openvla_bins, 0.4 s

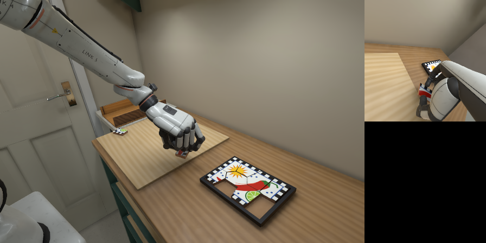R 5 103 709, 14 89 44, 93 3 -36, 18, tips 24 38 155, 24 92 157, 9 63 90, -14 60 80, -31 59 72. Base. Camera 455, -11 -89 -44

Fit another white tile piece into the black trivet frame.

150 137 100 140 222 175 5 128 128 128 128 128 128 128 128 128 128 128 128 128 128 128 128 128 128
